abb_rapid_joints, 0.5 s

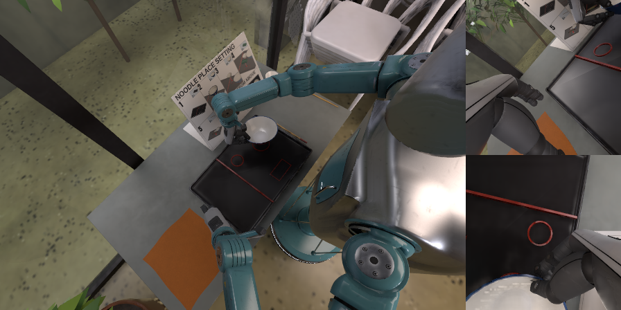R joints 70 4 -70 60 66 -98 3, 459 -51 883, -54 -46 -71, 41 59 -70, 0, tips 14 37 124, 24 47 125, 4 51 125. L joints 72 87 -84 137 53 -48 40, 385 291 955, 0 0 -100, -92 38 0, 96, tips 15 12 123, 21 -106 124, 4 -106 125. Torso joints 326. Base. Camera 272 322 1681, 23 -33 -91, -89 -46 -6
T_ROB_R: MoveAbsJ [70.5,3.8,-70.2,59.6,66.4,-98.3,3.3], vmax, fine, tool0;
T_ROB_R: g_MoveTo 0.0;
T_ROB_R: Set_thumb [13.6,36.7,123.9];
T_ROB_R: Set_index [24.1,46.8,124.6];
T_ROB_R: Set_middle [3.6,51.1,125.2];
T_ROB_L: MoveAbsJ [72.5,86.7,-83.7,137.0,53.0,-48.0,39.7], vmax, fine, tool0;
T_ROB_L: g_MoveTo 96.0;
T_ROB_L: Set_thumb [15.2,12.0,123.1];
T_ROB_L: Set_index [21.2,-105.7,124.2];
T_ROB_L: Set_middle [4.1,-106.2,125.3];
Set_torso [325.6];
Set_base [0.0,0.0,0.0];

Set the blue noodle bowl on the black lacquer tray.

T_ROB_R: MoveAbsJ [69.9,4.4,-71.4,63.8,64.1,-98.1,6.8], vmax, fine, tool0;
T_ROB_R: g_MoveTo 0.1;
T_ROB_R: Set_thumb [17.0,55.6,116.8];
T_ROB_R: Set_index [20.0,40.0,120.7];
T_ROB_R: Set_middle [4.5,44.4,122.3];
T_ROB_L: MoveAbsJ [72.4,86.8,-83.7,137.0,53.0,-48.0,39.6], vmax, fine, tool0;
Set_base [-0.1,0.2,0.0];
